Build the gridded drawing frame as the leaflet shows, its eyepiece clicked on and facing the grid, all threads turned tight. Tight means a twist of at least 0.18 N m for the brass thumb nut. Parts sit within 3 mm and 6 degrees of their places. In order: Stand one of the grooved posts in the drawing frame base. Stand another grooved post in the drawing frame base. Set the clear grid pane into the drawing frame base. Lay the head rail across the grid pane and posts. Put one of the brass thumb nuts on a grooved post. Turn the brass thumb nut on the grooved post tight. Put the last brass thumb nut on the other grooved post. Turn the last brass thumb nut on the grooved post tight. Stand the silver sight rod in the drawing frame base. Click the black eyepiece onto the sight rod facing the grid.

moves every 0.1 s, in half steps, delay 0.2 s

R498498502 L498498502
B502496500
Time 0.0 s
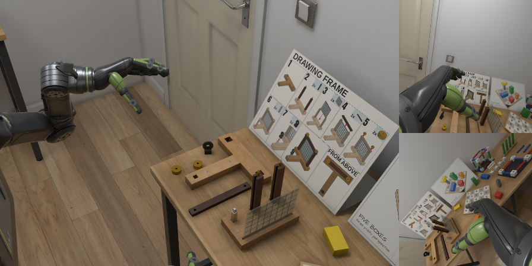C543 R508690365516537591592527472096t515488623i521606624m504606625r487607622l472604602e436699272 L470669472583545467447541425096t515512623i521394624m504394625r487393622l472396602e394722503

R498498500 B508487500
B515474500
B521462500
L512500488 B526453500
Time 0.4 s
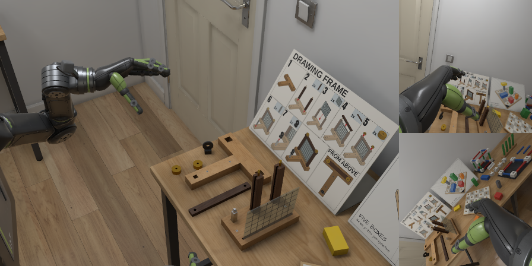C543 R510689363517537591592526472096t515488623i521606624m504606625r487607622l472604602e438699270 L471669471583545466448541425096t515512623i521394624m504394625r487393622l472396602e395722502

B529449500
B529449500
B526454500
B521463500
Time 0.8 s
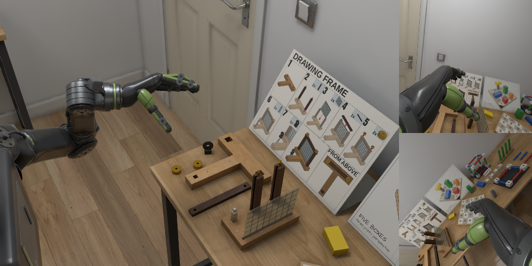C543 R529691346516537591592527472096t515488623i521606624m504606625r487607622l472604602e454699256 L490669453582546467447541425096t515512623i521394624m504394625r487393622l472396602e412722487

B515474500
B508486500
hold
hold
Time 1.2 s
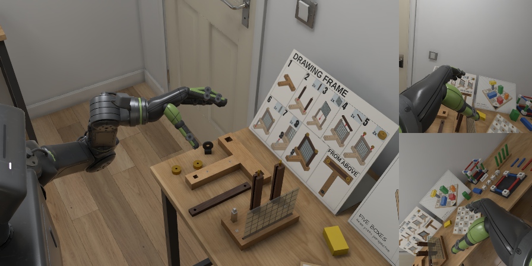C543 R542691335516537591592527473096t515488623i521606624m504606625r487607622l472604602e469699244 L504669442582546467447541425096t515512623i521394624m504394625r487393622l472396602e426722475

hold
hold
hold
hold
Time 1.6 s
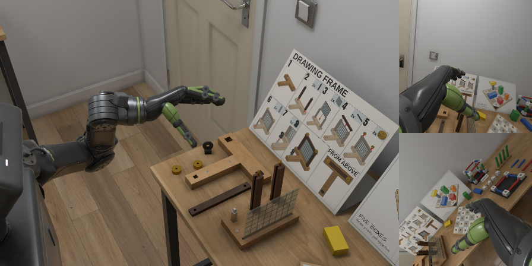C543 R541690336516537591592527472096t515488623i521606624m504606625r487607622l472604602e469698243 L502669443583545467448541425096t515512623i521394624m504394625r487393622l472396602e426722474

hold
hold
hold
hold
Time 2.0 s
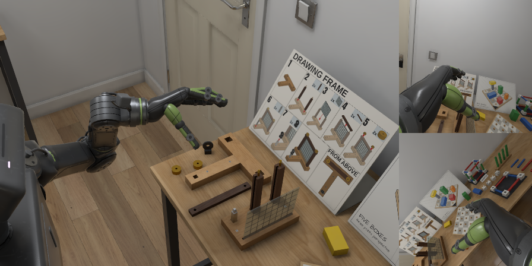C543 R542690335516537591592527472096t515488623i521606624m504606625r487607622l472604602e469699243 L503669442582546467447541425096t515512623i521394624m504394625r487393622l472396602e427722474

Li501500500r500511501l500502501
Li502500500m501500500r500542494l502524507
Li502500500m502500500r502563467l506554496
Lr503549448l507560468
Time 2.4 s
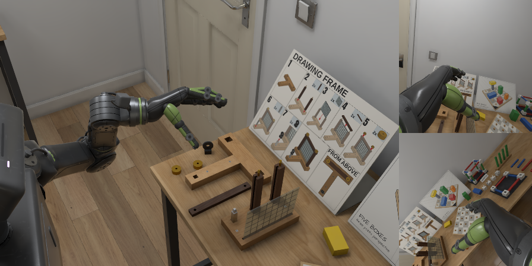C543 R541690335516537591592527472096t515488623i521606624m504606625r487607622l472604602e469699243 L503669443583546467447541425096t515512623i522395624m504394625r487401622l472398604e427722474

Lr502522458l505537455
Ll501510466
Ll500500486
Lt500499500i500501500m500501500r500499495l500499494
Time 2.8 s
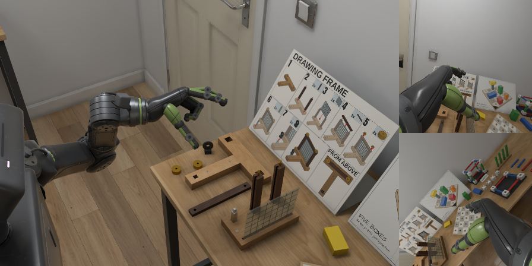C543 R541690335516537591592527472096t515488623i521606624m504606625r487607622l472604602e469699243 L503669443583546467447541425096t515512623i523394624m506394625r490460572l479462570e427722474

L509502508500502502500t500488501i500515501m500512500
L527510521499504504500
L551518535499506508500t500486501i501513500m500512500
L570524546498508512500t500488500i501511500m500512500
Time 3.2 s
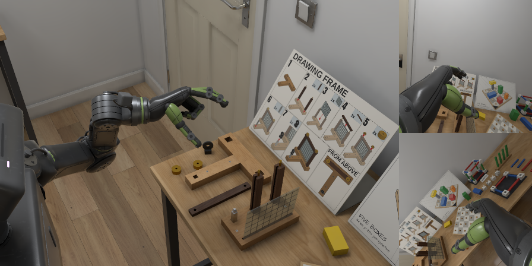C543 R541690335516537591592527472096t515488623i521606624m504606625r487607622l472604602e469699243 L505669444582546466446540426087t515505624i523404626m506401625r490460567l478461560e427722474

L581526553498510514500t500487500i500512500m500512500
L584528556496512514500t500488500i500510500m500512500
L584532556496512514500t500496500i500505500m500505500
L583536554497512516500t500497500i500503500m500505500
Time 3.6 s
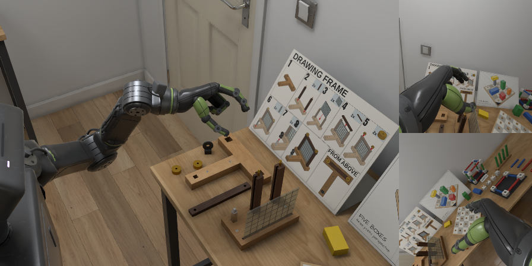C543 R542690335516537591592527472096t515488623i521606624m504606625r487607622l472604602e469699243 L520676453575553460438533429056t515489624i524420625m506416625r490460566l478461560e428721474

L577546551497512516500t500497500
L568560545497512516500t500495500i500503500
L555578537497512516500t501479496i499511498m500510497r500500497l501500498
L540588527497512516500t500492499i500504499m500505499r500500499l501500499
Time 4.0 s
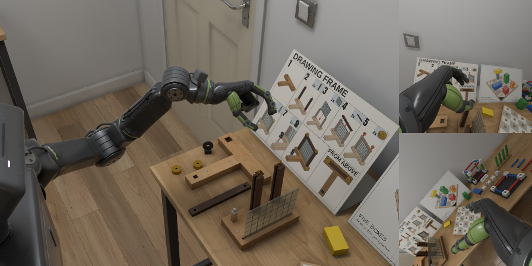C543 R542690335516537591592527472096t515488623i521606624m504606625r487607622l472604602e469699243 L539688465562561451427522435045t515483624i524424625m506423625r490460566l478461560e435716474

L526598516497512516500t500505500i500496500m501498500
L513600508497510516500r500500501l500500501
L504604503497510516500r500500501
L502602502498510514500m500499501
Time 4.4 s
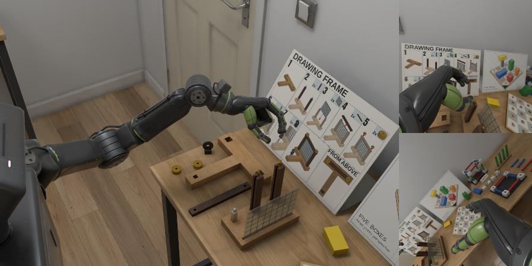C543 R542690335516537591592527472096t515488623i521606624m504606625r487607622l472604602e469699243 L545706469551566445420513441037t515478624i524426625m506426624r490460565l479461559e437717472

L502600498498510514500
L505594495498510512500
L506576489499508508500
L508550485
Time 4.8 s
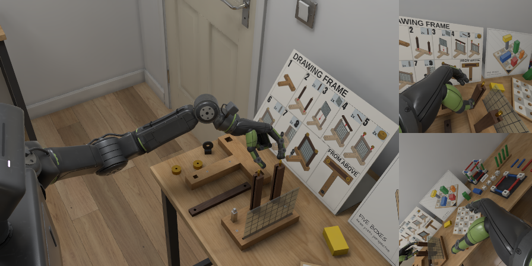C543 R541690336516537591592527472096t515488623i521606624m504606625r487607622l472604602e469699243 L546728469539570440415503448044t515483624i524424625m507423625r490460566l479461560e436721470

L506524487500500502500
L501508492
hold
L498498502
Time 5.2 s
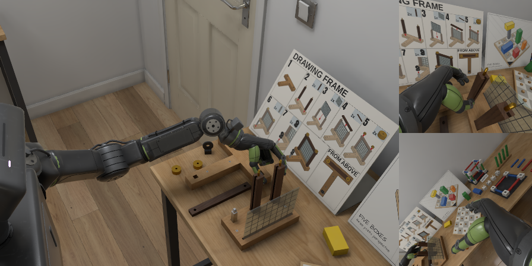C543 R542690335516537591592527472096t515488623i521606624m504606625r487607622l472604602e469699243 L547739466535571439414500450044t515483624i524424625m507423626r490460566l479461560e437724466

Lt500499501m500502500
L499506494t500495501i500504501m500506500
L503520484t500495500i500504500
L506528477t500495500i500505500m500506500
L510526477t500495500i500505500m500506500
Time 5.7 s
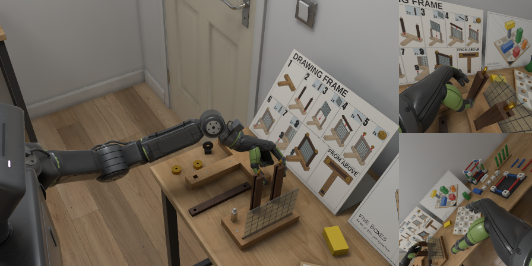C543 R542690335516537591592527472096t515488623i521606624m504606625r487607622l472604602e469699243 L547740465536571439414500450038t515480625i524426626m507427626r490460566l479461560e437724466

L506516485i500505500m500506500
L501506494t500495500i500505500m500506500
Lt500495500i500505500m500506500
Lt500495500i500505500m500506500
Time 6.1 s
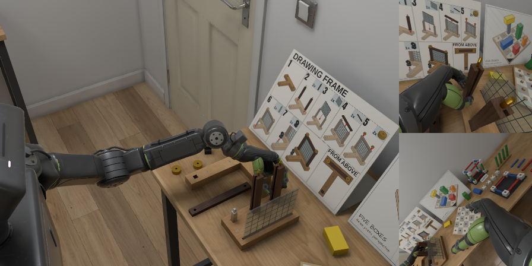C543 R542690335516537591592527472096t515488623i521606624m504606625r487607622l472604602e469699243 L549745461535571439414500450026t515474625i524432625m507435626r490460566l479461560e438727463

Lt500495500i500505500m500506500
Lt499500499i500505500m500501499
Li500505500
Lt500497499i500501500m500503499
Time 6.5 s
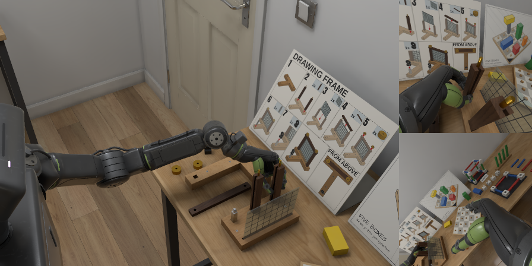C543 R542690335516537591592527472096t515488623i521606624m504606625r487607622l472604602e469699243 L549745461536571439414500450017t515471625i524439626m507439626r490460566l479461560e438727463

Lt501488498i499502499m499506498r500500499l500500499
Lt502481495i499506498m499509497r500500497l500500497
L498494502t502477493i499509496m499512495l501500497
L498486500t502479493i499510496r500500497
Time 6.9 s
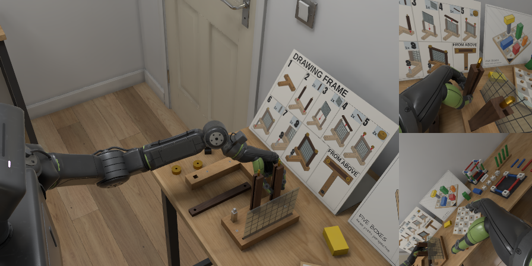C543 R542690335516537591592527472096t515488623i521606624m504606625r487607622l472604602e469699243 L549745461536571439414500450015t515470624i523439626m506440626r490460565l478461558e438727463

L498476500r500500497l501499498
L498468502l501499498
L498466502r500500497l500500498
L498466502l500500498
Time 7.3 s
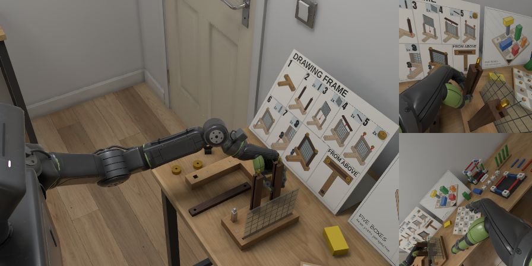C543 R542690335516537591592527472096t515488623i521606624m504606625r487607622l472604602e469699243 L549742461535571439414500450014t515470624i524440625m506440626r490460562l479460556e438726463

L496476499r500499497l500500498
hold
Lr500499498l500499498
hold
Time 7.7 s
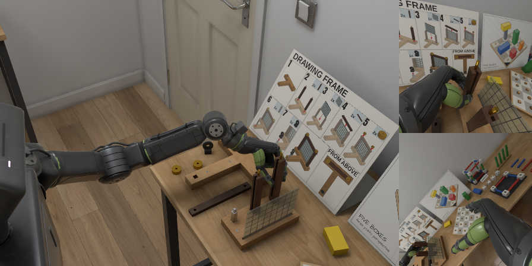C543 R542690335516537591592527472096t515488623i521606624m504606625r487607622l472604602e469699243 L549737461536571439414500450014t515470625i524440625m506441626r490460558l479460553e439724465

hold
Lr499499499l500499499
L498496502
hold
L496496501r500498499
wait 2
L498494500
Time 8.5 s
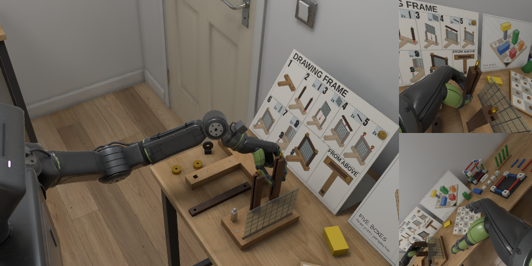C543 R542690335516537591592527472096t515488623i521606624m504606625r487607622l472604602e469699243 L549736461536571439414500450014t515470625i524440625m506441626r490457556l478458551e439724465

L498484502500492498500
L495470503498484498500
L489462506494476497500
L486460512492468497500
L480466521493464495500
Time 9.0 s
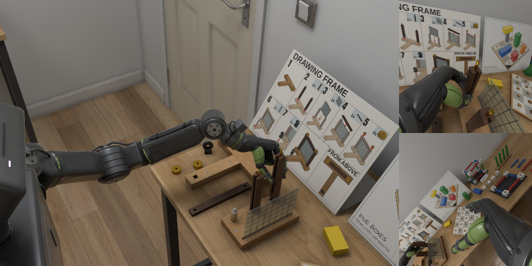C543 R542690335516537591592527472096t515488623i521606624m504606625r487607622l472604602e469699243 L549733462540570441417500445014t515470625i524440625m506441626r490457556l478458551e438725465

L477472531493464495500e477512504
L471484540493464495500
L468492546493464495500
L466498549493464495500
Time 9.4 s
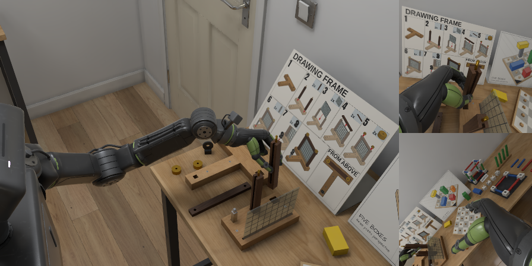C543 R542690335516537591592527473096t515488623i521606624m504606625r487607622l472604602e469699243 L546726466556566449433499426014t515470625i524440625m506441626r490457556l478458551e434727466

L465502553493466495500
L463506555492466497500
L463506555492464497500
L465504553493464495500
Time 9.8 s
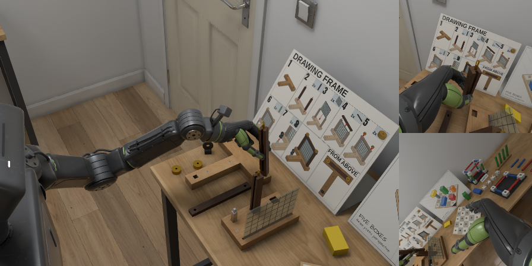C543 R542690335516537591592527472096t515488623i521606624m504606625r487607622l472604602e469699243 L540725477570561463455497411014t515470625i524440625m506441626r490457556l478458551e428732465

L465506553493464495500
L465504553493464495500
L463506553493464495500
L465504553493464495500
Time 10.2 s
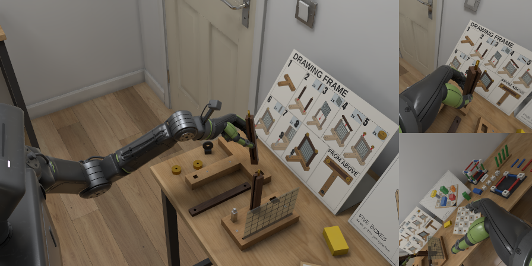C543 R542690335516537591592527472096t515488623i521606624m504606625r487607622l472604602e469699243 L533727490580557480480493402014t515470625i524440625m506441626r490457556l478458551e424736462

L465506553492464497500e502506490
L465504553492464497500e503504492
L465504553493464495500e508504491
L467504553493462495500e512502490
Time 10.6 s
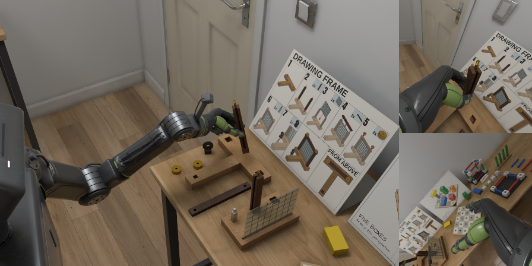C543 R542690335516537591592527472096t515488623i521606624m504606625r487607622l472604602e469699243 L526728502584553499506488401014t515470625i524440625m506441626r490457556l478458551e423738459

L467504553493464495500
L467506552492466497500
L470510546494468497500
L479518531496478497500
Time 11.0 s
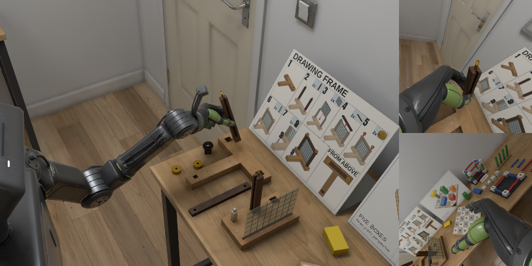C543 R542690335516537591592527472096t515488623i521606624m504606625r487607622l472604602e469699243 L519729514584551519532482407014t515470625i524440625m506441626r490457556l478458551e425739457

L489524517498488498500
L495518507
L498504502500498500500
hold
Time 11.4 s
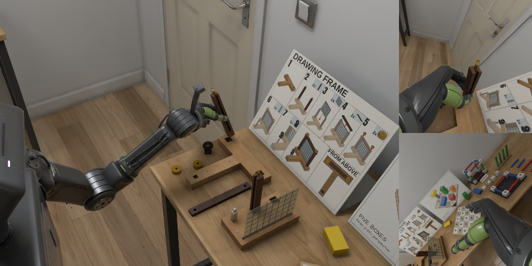C543 R542690335516537591592527472096t515488623i521606624m504606625r487607622l472604602e469699243 L514733522581550531547478414014t515470625i524440625m506441626r490457556l478458551e427739455

L498498500
hold
L498502502
L498508502500502500500
L498510502
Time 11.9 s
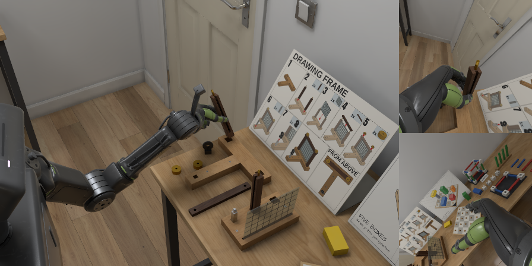C543 R542690335516537591592527472096t515488623i521606624m504606625r487607622l472604602e469699243 L514734522580550532547478415014t515470625i524440625m506441626r490457556l478458551e427739455

L498510502500502500500
L498508502
L498506500
L498504500t502478493i498510497m500510496
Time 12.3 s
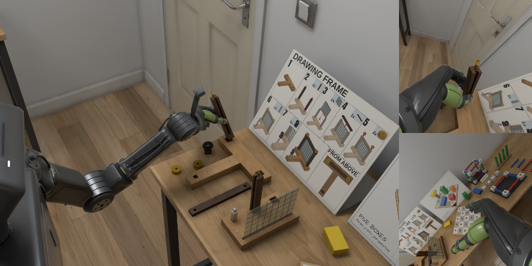C543 R542690335516537591592527472096t515488623i521606624m504606625r487607622l472604602e469699243 L514736523581550531547478414014t515470625i524440625m506441626r490457556l478458551e426740454

L496504499
L491502503
L491500503500500502500
L491498503501500504500
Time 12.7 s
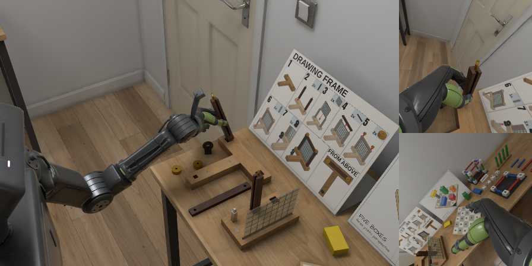C543 R542690335516537591592527472096t515488623i521606624m504606625r487607622l472604602e469699243 L514738523581550531546478414014t515469625i524440625m507440626r490457556l478458551e426740454

L496496499503500509500
L502494498504500513500
L509494497505500517500
L511494498505500517500
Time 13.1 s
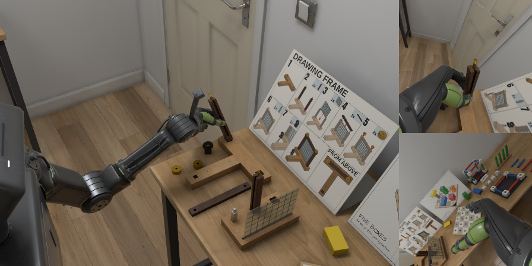C543 R542690335516537591592527472096t515488623i521606624m504606625r487607622l472604602e469699243 L513738523579553531547480414014t516469625i524440625m507440626r490457556l478458551e425740454

L511496498503500517500e518484511
L511496498503500517500e518484511
L511496498505500517500
L511498496505500517500
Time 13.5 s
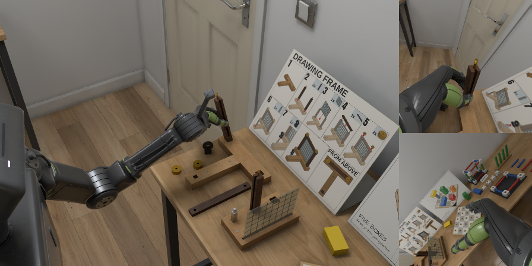C543 R542690335516537591592527472096t515488623i521606624m504606625r487607622l472604602e469699243 L515738522572561533549489413014t516469625i524440625m507440626r490457556l478458551e429737456

L511498496503500517500
L511498496504500515500
L509500497504500511500
L504506499
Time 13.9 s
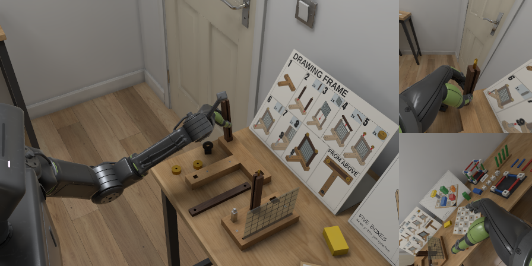C543 R542690335516537591592527472096t515488623i521606624m504606625r487607622l472604602e469699243 L518738522563569535550499413014t516469625i524440625m507440626r490457556l478458551e434734457

L500508500
L500510500
L500510500
L500508500
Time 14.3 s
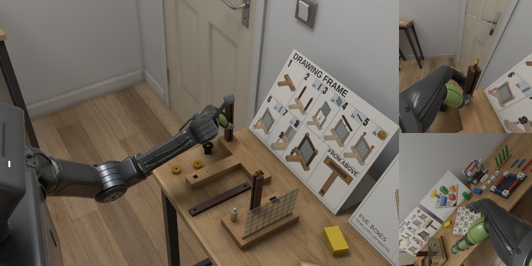C543 R542690335516537591592527472096t515488623i521606624m504606625r487607622l472604602e469699243 L519740521560571537550503413014t516469625i524440625m507440626r490457556l478458551e436734457

L498508500
L498508500
hold
L498504500498500500500
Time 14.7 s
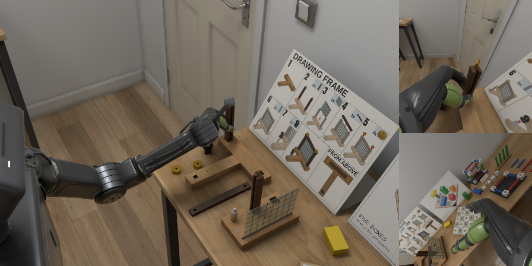C543 R542690335516537591592527472096t515488623i521606624m504606625r487607622l472604602e469699243 L519742521560571537549503413014t516469625i524440625m507440626r490457556l478458551e435734456

hold
hold
L498498502500500500500
hold
hold
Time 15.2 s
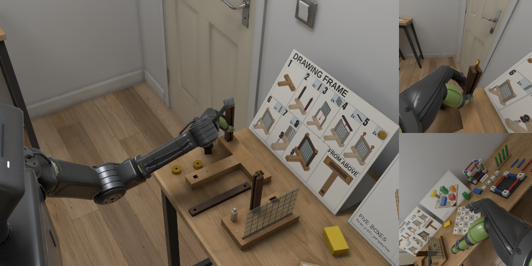C543 R542690335516537591592527472096t515488623i521606624m504606625r487607622l472604602e469699243 L519742521560571537549503413014t516469625i524440625m508440626r490457556l478458551e435734456

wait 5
Lt502483494i498508497m499508496
Lt501493498i499503499m499503499
Lt500501500i500499500m500499500
Lt500503500i500497500m500497500
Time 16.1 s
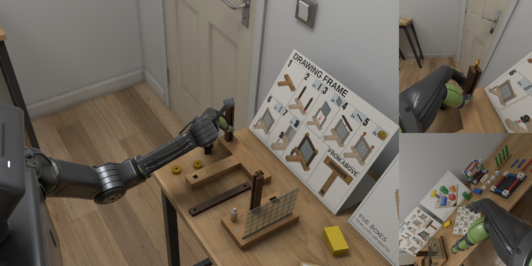C543 R542690335516537591592527472096t515488623i521606624m504606625r487607622l472604602e469699243 L519742521560571536549503413015t516470625i524440625m507440626r490457556l478458551e435734456

Lt500504500i500495500m501495500
Lt500506500i500493500m500491499r500501502l500501501
Lt499502500i500495500m499494499r500502506l501502505
Lr500502504l500501504
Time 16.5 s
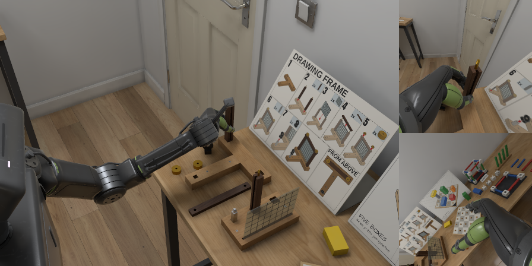C543 R542690335516537591592527472096t515488623i521606624m504606625r487607622l472604602e469699243 L519742521560571536549503413021t516473625i524437625m508437626r490457556l478458551e435734456

L496496499t499502500i500496500m499497500r500503504l501501506
L485484492t500507500i500492500m500492500r500502504
L472470483m500493500l501501504
L466450482l500500502
